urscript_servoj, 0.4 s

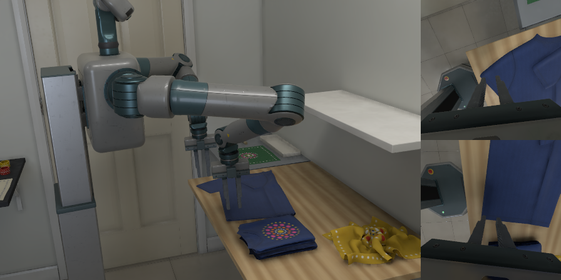R joints 88 30 -126 130 -121 66 34, 412 -143 58, 5 -1 -100, 96 -28 5, 30. L joints 88 39 -126 131 58 -64 -4, 415 186 59, 5 -1 -100, 96 -27 5, 28. Torso joints 778. Base. Camera -137 -1486 764, 32 90 -30, 94 -35 -5
servoj([1.5323, 0.5273, -2.1961, 2.2717, -2.1061, 1.1442, 0.6001]) # right
rq_move(196) # right
servoj([1.5289, 0.6744, -2.1988, 2.2927, 1.0149, -1.1187, -0.0702]) # left
rq_move(198) # left
set_torso([0.778])
set_base([0.000, 0.000, 0.0000])

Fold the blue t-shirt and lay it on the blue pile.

servoj([1.5114, 0.5160, -2.2050, 2.2905, -2.1394, 1.1545, 0.6398]) # right
servoj([1.4700, 0.6939, -2.1698, 2.3258, 0.9673, -1.1659, -0.0472]) # left
set_torso([0.779])
set_base([0.000, 0.000, 0.0003])
